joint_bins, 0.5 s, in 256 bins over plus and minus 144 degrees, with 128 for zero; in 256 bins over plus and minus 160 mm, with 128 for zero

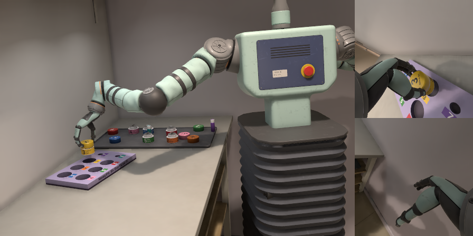R joints 52 51 -48 143 87 -135 131, 378 -136 164, -1 0 -100, 100 0 -1, 81, tips 13 -10 103, 18 89 104, 3 90 105. L joints -40 51 51 96 73 -123 138, 46 737 94, 0 1 -100, 69 -72 0, 41, tips 12 -11 104, 20 -65 105, 4 -64 105. Torso joints 255. Base. Camera -1452 465 544, 97 -5 -25, -7 -99 -8

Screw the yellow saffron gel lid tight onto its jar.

128 128 128 128 128 128 128 255 128 128 128 128 128 128 128 128 128 128 127 127 128 127 129 127 81 128 128 128 128 128 128 128 128 128 128 128 128 128
